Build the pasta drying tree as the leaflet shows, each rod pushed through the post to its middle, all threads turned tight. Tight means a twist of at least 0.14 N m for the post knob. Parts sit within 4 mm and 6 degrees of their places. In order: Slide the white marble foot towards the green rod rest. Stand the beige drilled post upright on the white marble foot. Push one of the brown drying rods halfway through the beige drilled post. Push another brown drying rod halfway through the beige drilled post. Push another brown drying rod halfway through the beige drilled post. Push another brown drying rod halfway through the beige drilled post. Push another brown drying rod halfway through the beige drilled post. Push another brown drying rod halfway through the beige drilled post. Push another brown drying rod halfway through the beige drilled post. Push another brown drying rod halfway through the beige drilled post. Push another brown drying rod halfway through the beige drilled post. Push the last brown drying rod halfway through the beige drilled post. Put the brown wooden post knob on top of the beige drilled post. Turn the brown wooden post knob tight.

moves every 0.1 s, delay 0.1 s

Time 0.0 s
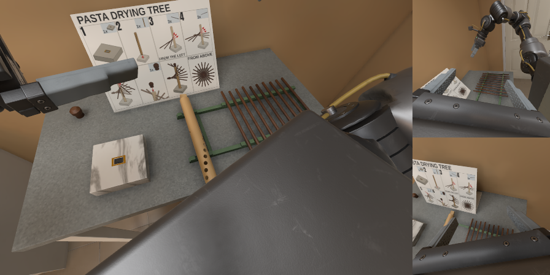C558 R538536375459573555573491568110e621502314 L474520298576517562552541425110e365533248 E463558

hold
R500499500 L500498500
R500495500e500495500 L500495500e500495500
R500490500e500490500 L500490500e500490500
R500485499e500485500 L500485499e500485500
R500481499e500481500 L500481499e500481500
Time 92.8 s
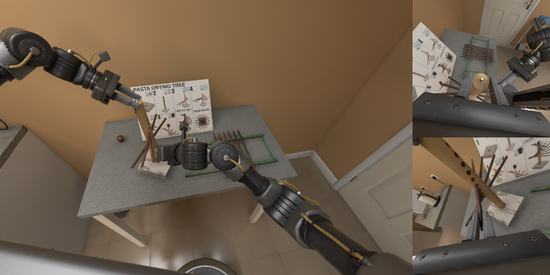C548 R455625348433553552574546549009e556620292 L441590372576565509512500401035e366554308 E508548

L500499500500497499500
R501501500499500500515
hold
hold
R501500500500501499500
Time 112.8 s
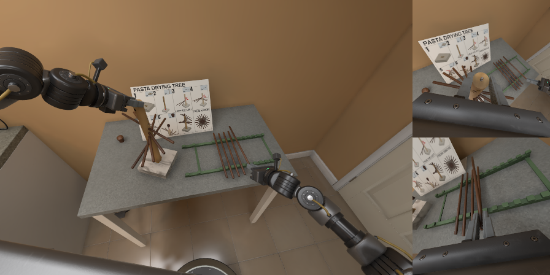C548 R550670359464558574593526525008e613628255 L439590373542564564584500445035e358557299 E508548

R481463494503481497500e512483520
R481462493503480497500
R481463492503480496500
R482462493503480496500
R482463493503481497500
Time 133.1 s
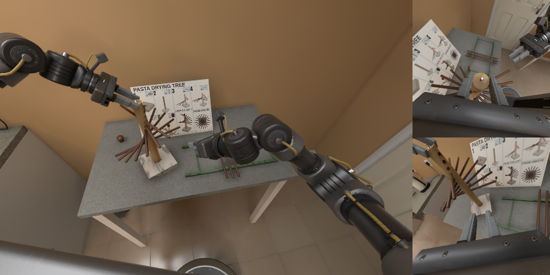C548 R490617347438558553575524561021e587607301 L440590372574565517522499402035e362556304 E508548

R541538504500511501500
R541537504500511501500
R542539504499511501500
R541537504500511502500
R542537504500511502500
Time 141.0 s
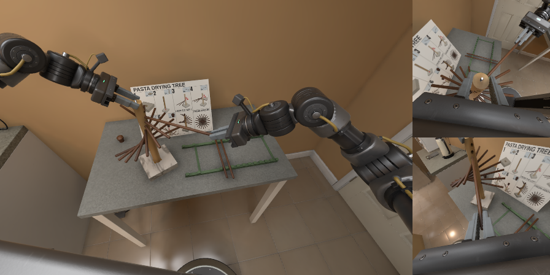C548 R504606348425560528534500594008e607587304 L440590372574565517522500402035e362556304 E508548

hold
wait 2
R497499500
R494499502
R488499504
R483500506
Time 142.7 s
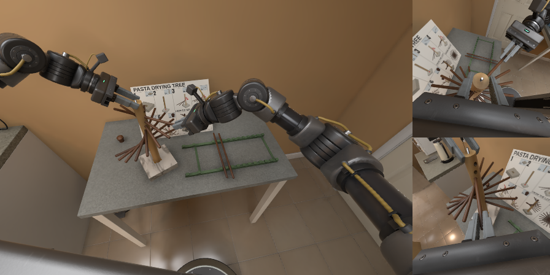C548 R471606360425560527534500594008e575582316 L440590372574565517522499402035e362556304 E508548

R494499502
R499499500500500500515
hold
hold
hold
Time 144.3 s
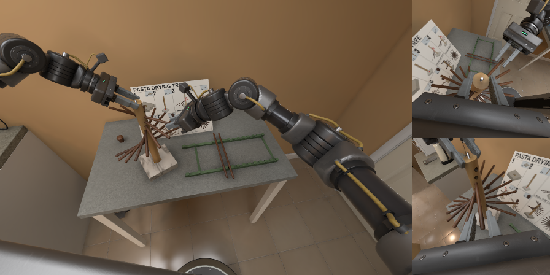C548 R466605362425560527534500594023e571581317 L440590372574565517522500402035e362556304 E508548

R509494497
R517488494
R525485491500501500500
R532490490499504501500e528505494
R536501490498507502500e531515489
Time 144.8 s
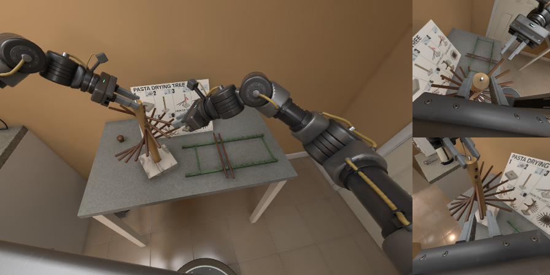C548 R474600359425560529535500593023e578580316 L440590372575565517522499402035e362556304 E508548

R537518492497512503500
R537532494497515503497
R537542495497517504500
R537545496497518504500
R537545495496519505500
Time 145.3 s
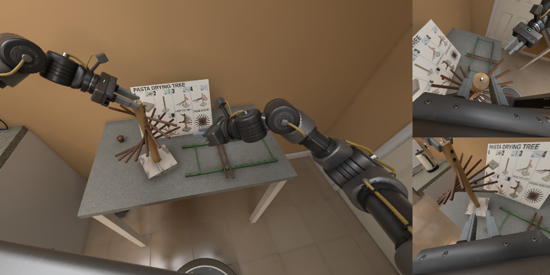C548 R491612356430558541554506584021e594594306 L440591372574565517522500402035e362556304 E508548

R537544495496519505500
R538546495496519504500
R538545496497519504500
R538546495497519504500
R538546495497519504500
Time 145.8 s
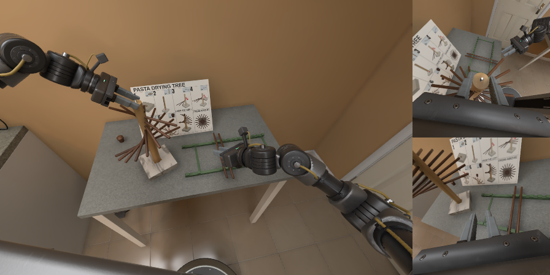C548 R510635354442556559578517560020e606614285 L440591372574565517522500402035e362556304 E508548

R538545495497519504500
R537545495497519504500
R534545495497518504500
R529543497497516504500
R519538500498512503500
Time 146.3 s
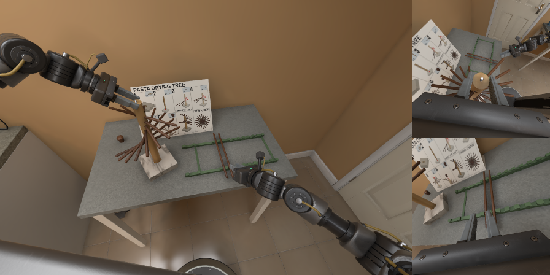C548 R531661351461557572592527528020e611627262 L440591372574565517522500402035e362556304 E508548

R509532503499508502500
R501522504
R498513503
R498506501
hold
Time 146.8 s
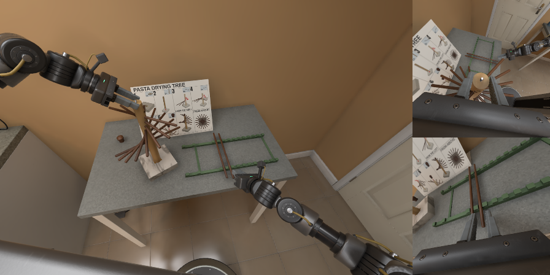C548 R534674352467558575594529518020e607631256 L440591372574565517522499402035e362556304 E508548

R500500500
hold
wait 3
R499499500
hold
hold
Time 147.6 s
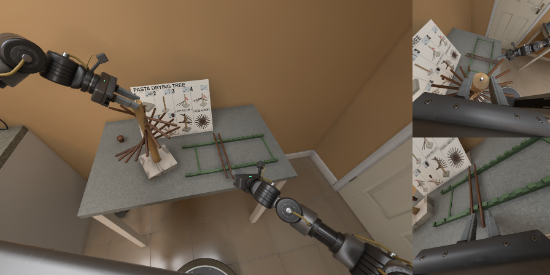C548 R534674353467558575594529518020e607632257 L440591372574565517522500402035e362556304 E508548

hold
R499502502
R497505505
R495509507500501500500
R494511507
R494513504
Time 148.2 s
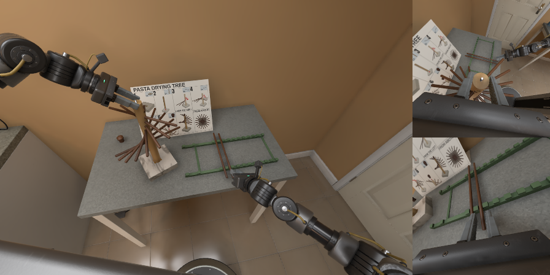C548 R532677355468558575594529518020e604632258 L440591372574565517522500402035e362556304 E508548

R495513501
R497510499
R498507499
R499504499
hold
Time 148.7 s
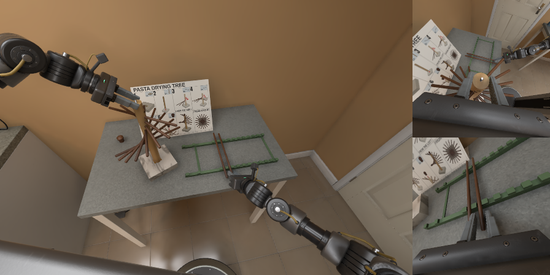C548 R530682356468558575594529518020e600634259 L440591372574565517522500402035e362556304 E508548

hold
R500500499500500500479
hold
hold
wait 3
R500495500
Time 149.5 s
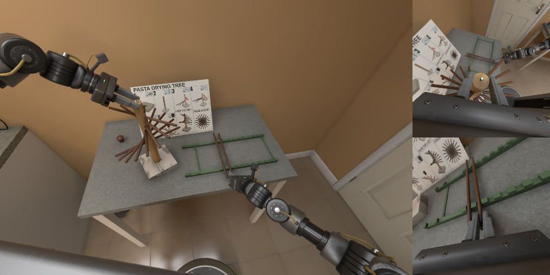C548 R530682355468558575594529518008e600634259 L440591372574565517522500402035e362556304 E508548

R500490500
R500482501501499500500
R500475501501496499500
R499468503502492498500
R499465505503489497500
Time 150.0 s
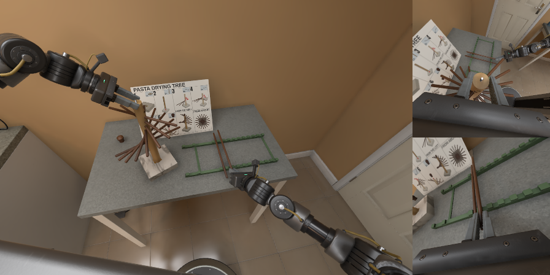C548 R530676356467557575594529520008e603632260 L440591372574565517522500402035e362556304 E508548

R498463507504485497500
R498463507505483497500
R497463507505482496500
R497464506505481496500
R497463507505481496500
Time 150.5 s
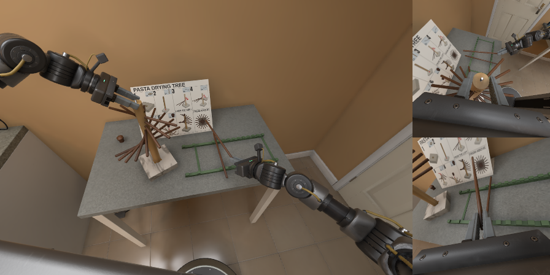C548 R528655359450554567585519548008e612622269 L440591372574565517522500402035e362556304 E508548

R497463507505481496500
R498462507505481495500
R498463507505481496500
R498464506505482496500
R498463506505481496500
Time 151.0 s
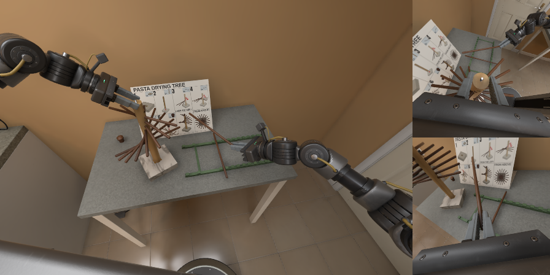C548 R527638362435553554568509573008e619607282 L440591372574565517522500402035e362556304 E508548

R498463506505481496500
R498463506505482496500
R499463506505482495500
R499464506505482495500
R499463506505481496500
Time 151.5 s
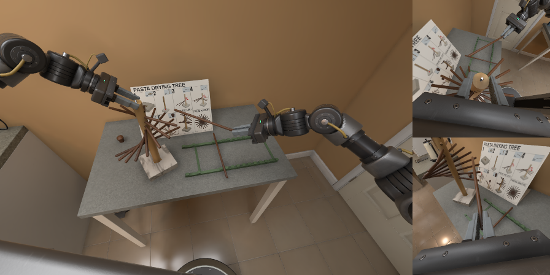C548 R526617366424555534538495593008e619590294 L440591372574565517522500402035e362556304 E508548

R498463506505481496500
R496468505505483496500
R491473505504485496500
R484483504503489497500
R477491503502493498500
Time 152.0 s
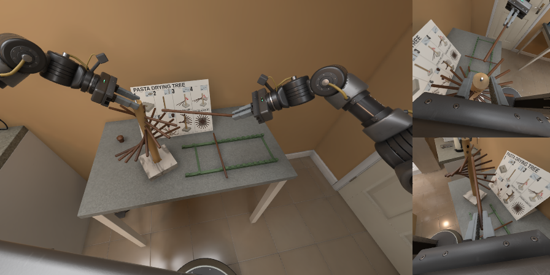C548 R523601369420558515508486599008e613572306 L440591372574565517522500402035e362556304 E508548

R475499501
R477502501
R483502500e488507504
R491501499
R496500499
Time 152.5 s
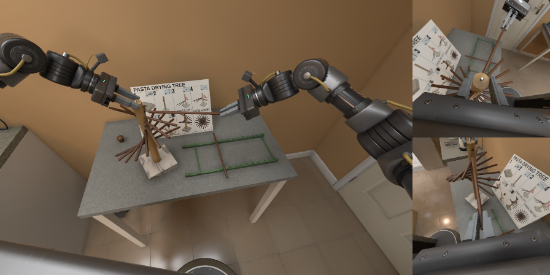C548 R513601370420559512503485599008e604569311 L440590372575565517522500402035e362556304 E508548

hold
hold
hold
R498499499
R495499499
R492499499
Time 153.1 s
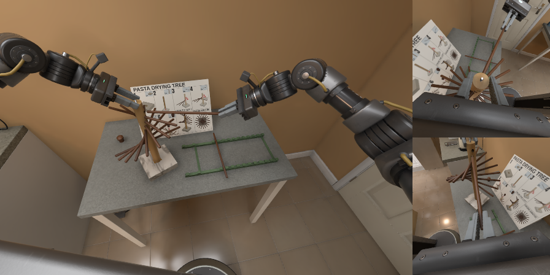C548 R512601370420559512503485599008e603570312 L440590372574565517522500402035e362556304 E508548

R491499500
R492500500
R494500500
hold
hold
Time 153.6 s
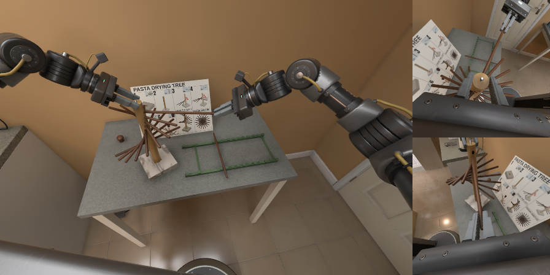C548 R507601370420559512503485599008e600569313 L440590372575565517522500402035e362556304 E508548

hold
hold
R497499499
R493499499
R487500500
R482500500
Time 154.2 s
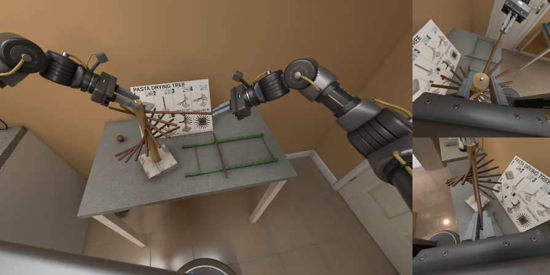C548 R506600370420559512503485599008e599569313 L440590372574565517522500402035e362556304 E508548

R475499500
R469499501
R463499501
R459499501
R458499500
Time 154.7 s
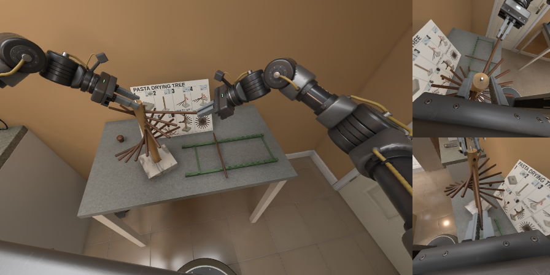C548 R492601370420559512503485599009e589569317 L440590372574565517522500402035e362556304 E508548

R457500501
R461499501
R465499500
R475499500
R484500500
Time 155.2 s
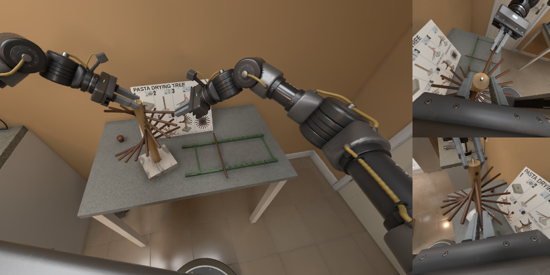C548 R470600371420559512503485599009e571567320 L440590372574565517522500402035e362556304 E508548

R493499500
R498499499500500501515
hold
hold
hold
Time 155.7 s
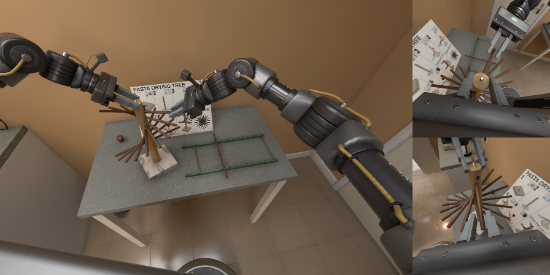C548 R467600371420559512503485599021e567567320 L440590372574565517522500402035e362556304 E508548

hold
hold
R505497499
R510493499
R518488497
R526485495500501500500
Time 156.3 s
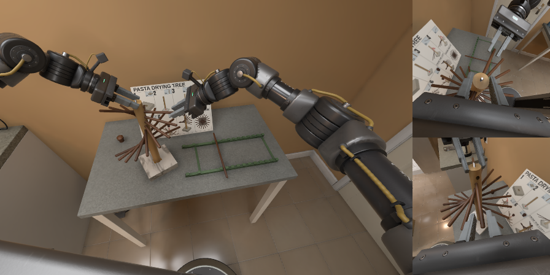C548 R469599371420559512504485599023e569566320 L440590372575565517522500402035e362556304 E508548

R531489494499504501500
R532498493498507502500e533517492
R530514492496512503500
R527527491495516504497
R524534491495518504500
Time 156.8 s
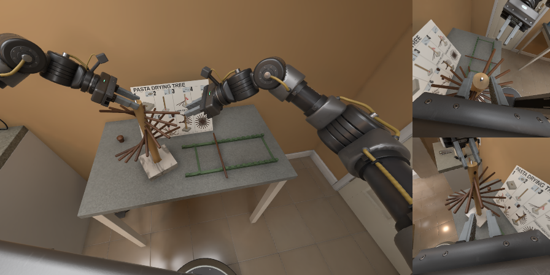C548 R483598368420557519514488598023e585572317 L440591372574565517522500402035e362556304 E508548

R523536491495518504500
R523538491495519505500
R523538491495519505500
R524538490494519505500
R524537490494519504500
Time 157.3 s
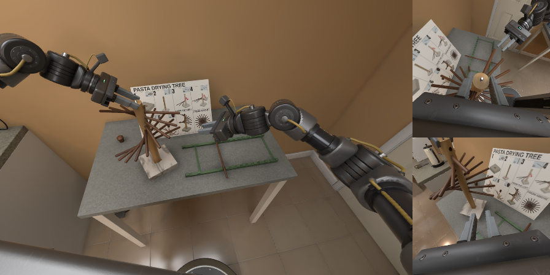C548 R496616363426554540546499589020e599594304 L440591372574565517522500402035e362556304 E508548

R524537491495519504500
R524537491495519504500
R525539490495519505500
R525539490495519505500
R525538490495519504500
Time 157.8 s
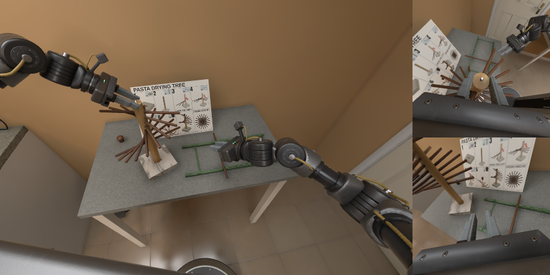C548 R508636359438553558573512567020e606612288 L440591372574565517522500402035e362556304 E508548

R525538490495520504500
R525538490495520505500
R525539490495519505500
R523539491495518504500
R519537493496516503500
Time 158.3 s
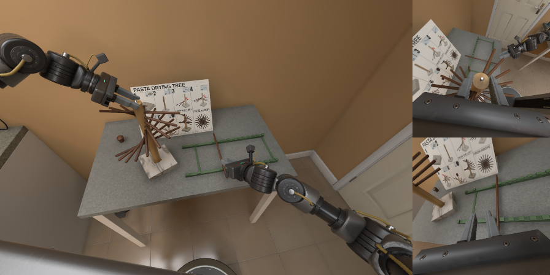C548 R520654354454555570588523540020e608625269 L440591372574565517522500402035e362556304 E508548

R512534496497512502500
R505530500499508502500
R500522502500504501500
R497514503
R497506502
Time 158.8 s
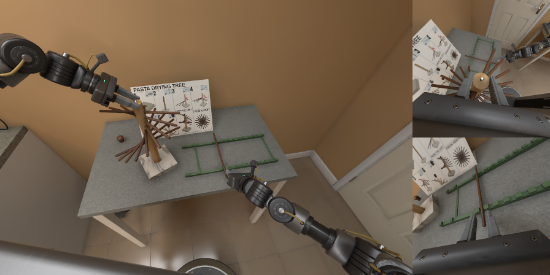C548 R527673352467557575594529519020e603632260 L440591372574565517522500402035e362556304 E508548

hold
hold
hold
R499502502
R497505505
R495508507500501500500
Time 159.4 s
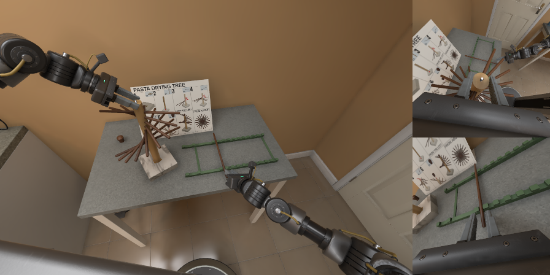C548 R526675353467557575594529519020e601633261 L440591372574565517522500402035e362556304 E508548

R494510507
R495512504
R496513501
R497511499
R498508499
